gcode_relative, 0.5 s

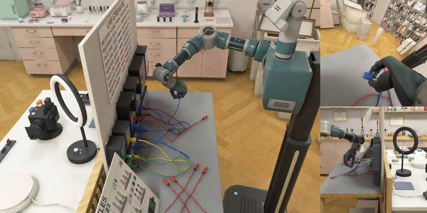R 527 -79 124, 14 -19 -97, -81 -59 0, 11, tips 14 33 124, 24 61 126, 7 58 124, -10 43 56, -22 42 51. Base. Camera 226 1166 972, 25 -77 -58, -96 -28 -3

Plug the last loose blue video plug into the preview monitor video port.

G91 G1 X14.3 Y15.6 Z27.0 A0.2 B-1.0 C19.6 S0.0
